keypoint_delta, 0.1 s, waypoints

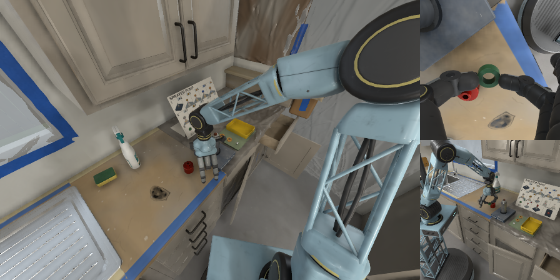R -24 615 473, 1 100 0, 24 0 -97, 26, tips 0 -27 158, 30 96 176, 0 22 160, -30 96 176. Base. Head 10 44. Camera 1640, 0 70 72, 100 0 0

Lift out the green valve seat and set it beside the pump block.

R500579499504500484497500513t500506497i500498501m500491496r500499500 B499500500
